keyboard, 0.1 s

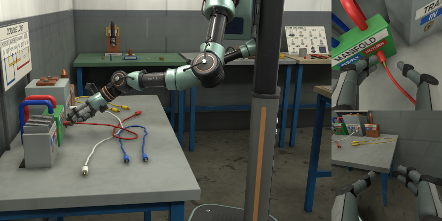R 50 417 2048, -88 36 -31, -36 -6 93, 49, tips 0 -34 145, 12 32 147, -12 32 147. L -334 429 1363, -77 64 1, 29 33 90, 43, tips 0 32 144, 12 -28 147, -12 -30 148. Base. Camera 487, 0 27 96, 100 -1 0

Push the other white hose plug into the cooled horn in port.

L> d5 r5 z8 thumb 0 -2 1 middle 0 3 0
